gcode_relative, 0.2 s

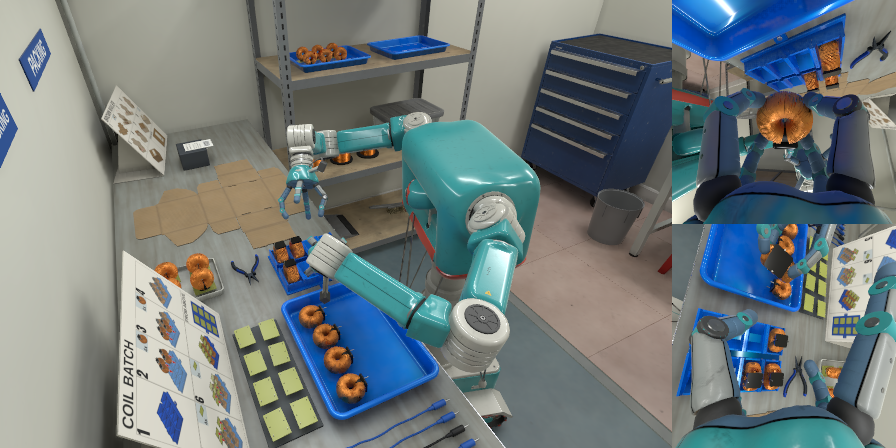R 471 57 998, 9 72 -69, 98 -18 -6, 76, tips 0 -45 123, 97 0 108, 0 45 123, -96 0 109. L 432 192 956, -4 -76 -64, 82 35 -46, 55, tips 0 36 123, 35 0 123, 0 -33 123, -34 0 123. Base. Camera 510 957 1604, -11 -81 -58, -99 15 -2

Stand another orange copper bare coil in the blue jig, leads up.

T1 G91 G1 X-4.0 Y12.4 Z5.9 A2.6 B-2.3 C7.9 S76.2
T2 G91 G1 X12.4 Y-27.8 Z8.4 A-5.2 B3.6 C7.1 S41.0
T2 M100 (middle) 0.0 -0.7 1.2
